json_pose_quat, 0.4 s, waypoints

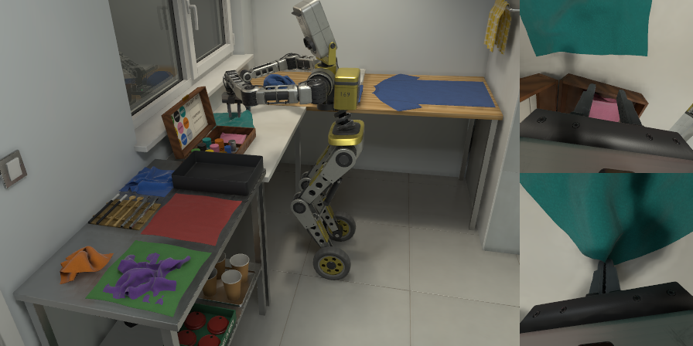R 530 -263 23, 0 0 -100, 99 -10 0, 2. L 514 34 106, -1 0 -100, -100 -5 1, 39. Base. Camera -242 2148 959, 25 -84 -48, -96 -26 -5
{"right": {"position": [0.530, -0.263, 0.023], "rotation": [0.000, 0.743, 0.669, -0.002], "gripper": 0.002}, "left": {"position": [0.514, 0.034, 0.106], "rotation": [0.002, 0.723, -0.691, -0.002], "gripper": 0.039}, "base": [0.000, 0.000, 0.000]}

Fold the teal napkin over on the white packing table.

{"left": {"position": [0.487, -0.009, 0.089], "rotation": [0.001, 0.769, -0.639, -0.002]}}
